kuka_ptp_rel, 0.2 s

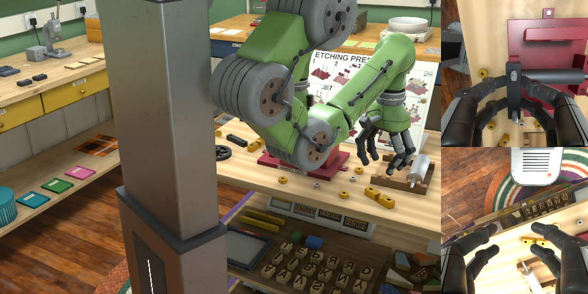R joints -4 -53 84 84 114 154 27, 346 -188 184, 0 0 -100, -3 100 0, 48, tips 18 -32 146, 18 32 147, -18 32 146, -18 -32 147. L joints -6 -33 67 74 127 140 -28, 401 155 115, -1 0 -100, 94 34 -1, 13, tips 19 13 146, 18 -16 146, -18 -15 146, -18 14 145. Torso joints 816. Base. Camera -522 -784 715, 51 74 -43, 81 -59 -4

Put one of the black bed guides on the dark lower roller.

R: GRIP(48.1)
L: PTP_REL {A1 0.00, A2 0.45, A3 -0.61, A4 -0.11, A5 0.39, A6 -0.53, A7 0.38}
L: GRIP(0.0)
